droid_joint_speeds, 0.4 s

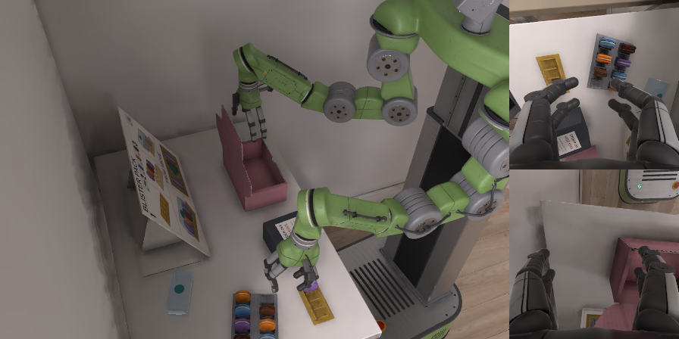R joints 40 -21 91 49 106 164 -24, 386 -450 99, 0 0 -100, 0 100 0, 126, tips 18 -74 147, 18 74 147, -18 74 147, -18 -74 147. L joints -6 -1 78 46 122 143 -67, 580 150 146, 22 0 -97, 94 -28 21, 46, tips 18 31 147, 18 -31 147, -18 -31 146, -18 31 146. Torso joints 616. Base. Camera 930 678 1192, -31 -62 -72, -89 45 0

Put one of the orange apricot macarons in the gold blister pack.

[0.00, 0.00, 0.00, 0.00, 0.00, 0.00, 0.00, 0.00, 0.000, 0.000, 0.000, 0.000, 0.000, 0.000, 0.000, 0.000, 0.000, 0.000, 0.000, 0.000, -0.14, 0.17, -0.40, 0.10, -0.14, -0.68, 0.22, 0.63, 0.000, 0.000, 0.000, 0.000, 0.000, 0.000, 0.000, 0.000, 0.000, 0.000, 0.000, 0.000, 0.000, 0.000, 0.000, 0.000]
